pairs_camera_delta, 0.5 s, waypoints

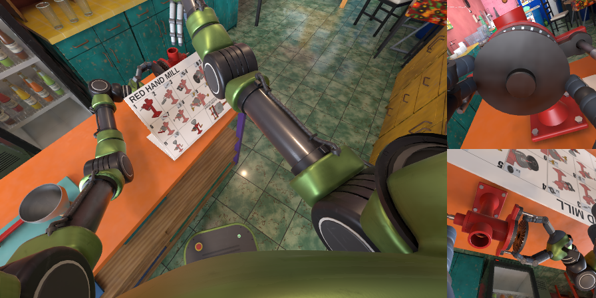R -142 -413 610, -7 59 81, -13 80 -59, 126, tips 0 -75 146, 12 74 147, -12 74 147. L -288 -328 770, 57 -72 40, 71 67 19, 83, tips 0 50 145, 12 -50 146, -12 -50 146. Base. Camera 673, 0 -50 -87

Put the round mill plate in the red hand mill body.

R: position x=+0 y=+0 z=+0 | L: position x=+3 y=-2 z=+0 rotation rx=+0.1 ry=+0.4 rz=+0.4 grip=-15 thumb thumb_x=+0 thumb_y=-23 thumb_z=-2 index index_x=+0 index_y=+17 index_z=-1 middle middle_x=+0 middle_y=+17 middle_z=-1 | base forward=+0 left=+0 turn_left=+0.0
